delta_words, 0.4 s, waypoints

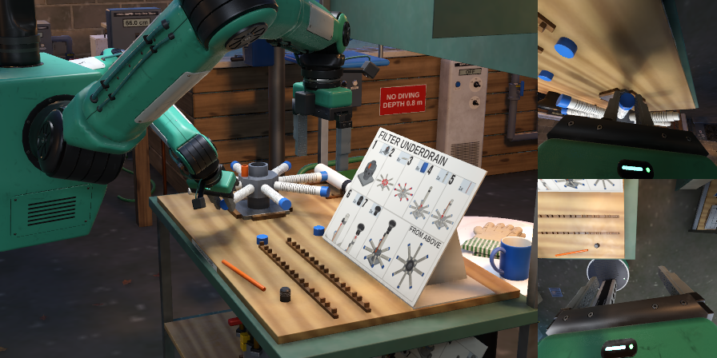R 87 343 1318, 0 100 0, 53 0 -85, 110. L -112 605 1850, 25 77 59, -91 -1 41, 26. Base. Camera 698, 0 28 96, 100 1 0

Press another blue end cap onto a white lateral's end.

R near 1 tipaway 0 L away 2 ccw 1 open 14 B500500500
